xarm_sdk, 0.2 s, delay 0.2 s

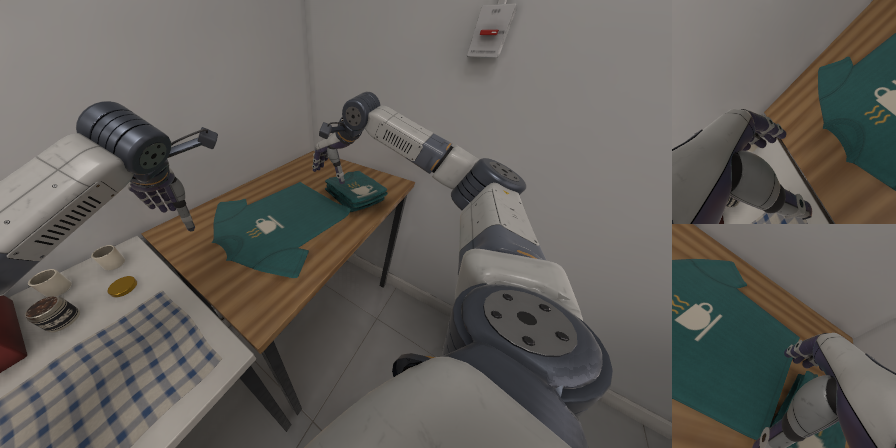R 609 -460 192, 0 0 -100, 100 6 0, 96, tips 15 -12 123, 21 106 124, 4 106 125, -13 107 122, -28 104 102. L 631 -61 222, 0 0 -100, -100 -1 0, 82, tips 15 -1 126, 21 -97 127, 4 -100 125, -12 -100 122, -28 -99 105. Base. Head -41 40. Camera 114 -56 525, 57 -50 -65, -66 -75 0
right.set_servo_cartesian([609.3, -460.3, 192.0, -180.0, -0.1, 93.5])
right.set_gripper_position(850)
right.move_thumb(15.1, -12.1, 123.1)
right.move_index(21.1, 105.7, 124.2)
right.move_middle(4.0, 106.4, 125.3)
right.move_ring(-12.5, 106.7, 121.6)
right.move_little(-28.1, 104.4, 102.2)
left.set_servo_cartesian([631.0, -61.2, 222.0, 180.0, 0.0, -89.4])
left.set_gripper_position(729)
left.move_thumb(15.2, -1.0, 126.3)
left.move_index(21.0, -96.9, 126.5)
left.move_middle(4.1, -99.8, 125.3)
left.move_ring(-12.4, -99.7, 121.6)
left.move_little(-28.1, -99.3, 104.9)
base.move(0.0, 0.0, 0.0)
head.move(-41.4, 40.2)

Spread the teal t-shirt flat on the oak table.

right.set_servo_cartesian([609.4, -460.1, 192.1, -180.0, -0.1, 93.5])
right.move_thumb(14.9, -12.0, 123.1)
right.move_index(21.1, 105.6, 124.3)
right.move_middle(3.9, 106.3, 125.3)
right.move_ring(-12.6, 106.7, 121.6)
right.move_little(-28.1, 104.3, 102.2)
left.set_servo_cartesian([631.6, -88.3, 173.3, 179.9, 0.0, -88.7])
left.set_gripper_position(711)
left.move_thumb(15.2, 0.8, 124.6)
left.move_index(21.0, -95.6, 125.2)
left.move_middle(4.1, -94.4, 125.3)
left.move_ring(-12.4, -93.9, 121.6)
left.move_little(-28.1, -94.9, 106.7)
base.move(-0.1, 0.2, 0.0)
